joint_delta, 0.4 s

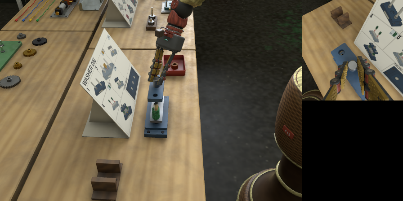R joints 35 25 20 91 50 41 76, 658 -264 196, 46 29 -84, 52 -86 -1, 24. Torso joints 258. Camera 955 633 874, -22 -74 -64, -95 31 -3

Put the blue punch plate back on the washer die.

R502499504502507498491489
